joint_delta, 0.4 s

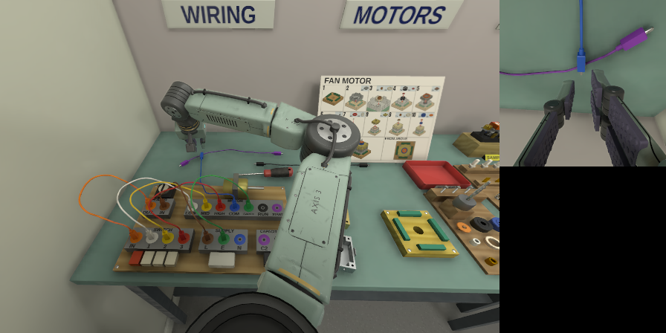R joints 29 103 -86 100 78 -79 65, 812 202 67, 45 6 -89, -13 99 0, 19. Torso joints 619. Base. Camera 239 2 504, 73 2 -69, 2 -100 0

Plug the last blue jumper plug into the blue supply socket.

R504475479518468512521500 B500500500
